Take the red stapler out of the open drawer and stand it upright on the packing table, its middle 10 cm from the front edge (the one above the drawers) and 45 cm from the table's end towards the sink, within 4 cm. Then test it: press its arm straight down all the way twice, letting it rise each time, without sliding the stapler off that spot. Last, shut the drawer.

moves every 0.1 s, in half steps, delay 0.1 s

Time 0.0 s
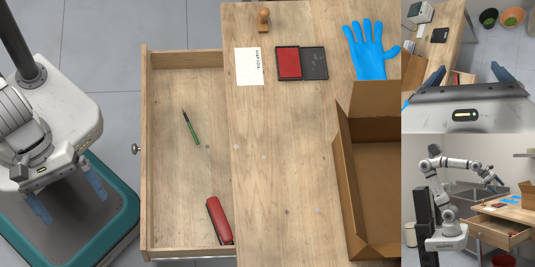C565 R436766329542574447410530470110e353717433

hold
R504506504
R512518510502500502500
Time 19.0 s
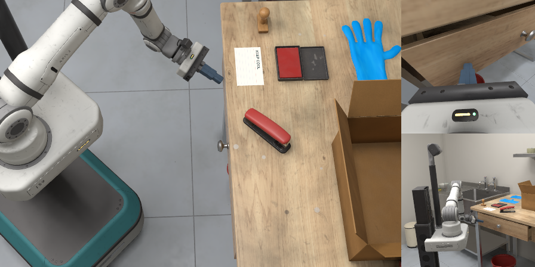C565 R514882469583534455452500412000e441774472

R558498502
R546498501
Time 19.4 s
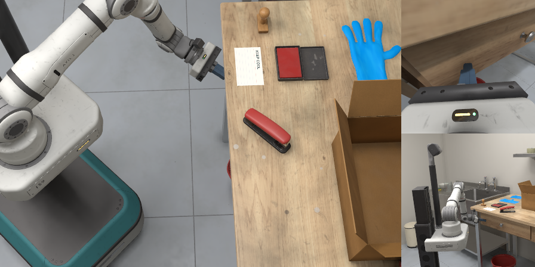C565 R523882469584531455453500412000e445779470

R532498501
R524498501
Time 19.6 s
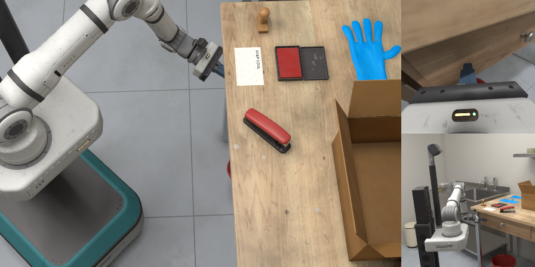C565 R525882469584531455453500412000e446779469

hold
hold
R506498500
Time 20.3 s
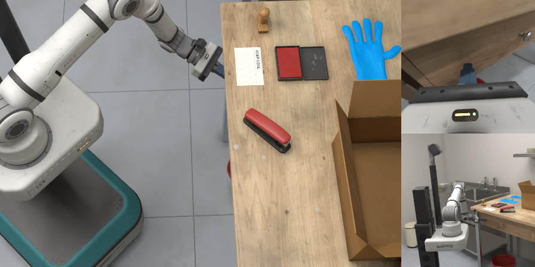C565 R522882469584531455453500412000e445778470

R402486497511500520540
R404482497511500524540
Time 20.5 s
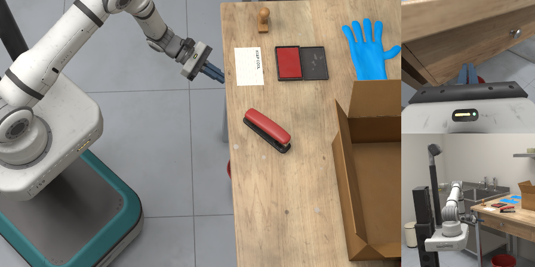C565 R513881469583534456453500412007e441773472

R414478497511500524540
R436480498508502516540
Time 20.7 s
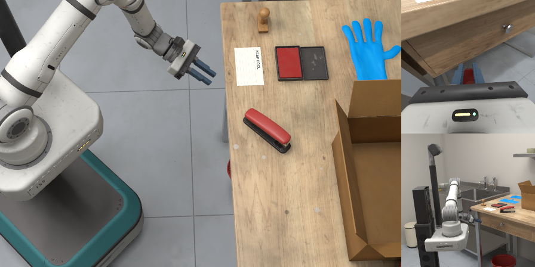C565 R503879469580542458454500411025e436766472

R458486499504502510536
R480494501
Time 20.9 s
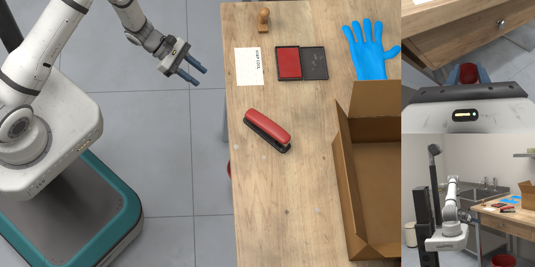C565 R496877468577548459453500412043e432759471

hold
hold
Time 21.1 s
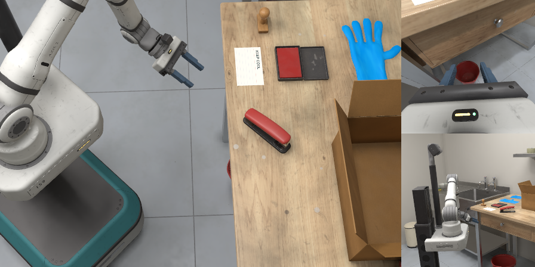C565 R493876469576550459453500412061e430758471

R500500500
hold
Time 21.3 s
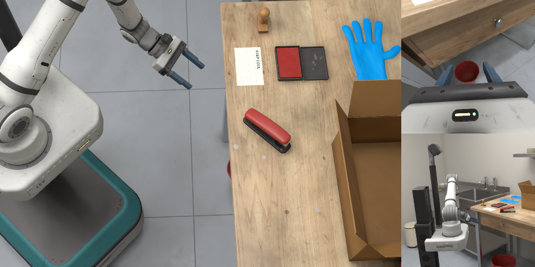C565 R493876468576550459453500412070e430758471

hold
hold
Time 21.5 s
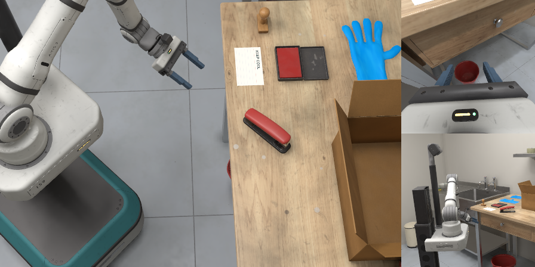C565 R493876468576550459453500412070e430758471

hold
hold
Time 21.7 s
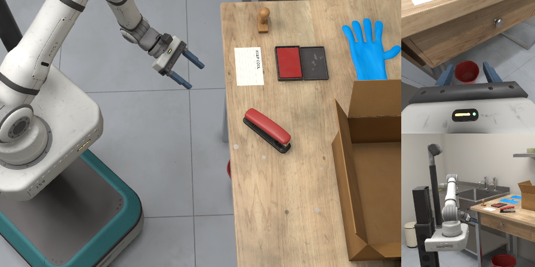C565 R493876468576550459453500412070e430758471

hold
hold
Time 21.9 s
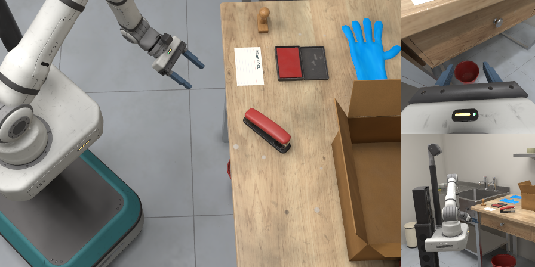C565 R493876468576550459453500412070e430758471

done
